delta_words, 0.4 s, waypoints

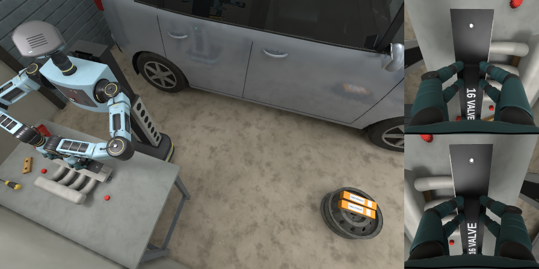R -868 978 436, 0 100 0, 35 0 94, 24, tips 18 -20 130, 19 21 131, -19 21 131, -19 -20 131. L -704 978 374, 0 100 0, -35 0 -94, 24, tips 19 20 130, 19 -21 131, -19 -21 131, -19 20 131. Base. Camera 1950, -6 88 47, 100 6 0

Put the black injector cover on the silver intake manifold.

R down 1 tipaway 0 open 8t500497500i500503500m500503500r500497500 L right 1 down 1 tipaway 0 open 6t500503500i500497500m500497500r500503500
